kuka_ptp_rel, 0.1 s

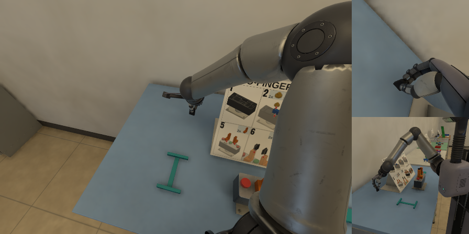R joints 150 20 7 112 -88 -39 107, 517 -246 84, 1 1 -100, 73 -68 0, 8, tips 13 29 104, 20 50 105, 5 49 105, -9 35 47. Torso joints 718. Base. Head -20 49. Camera 124 -28 538, 62 -23 -75, -34 -94 0

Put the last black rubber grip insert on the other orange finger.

PTP_REL {A1 1.45, A2 -0.90, A3 1.17, A4 -0.52, A5 4.35, A6 -4.24, A7 0.19}
GRIP(0.0)
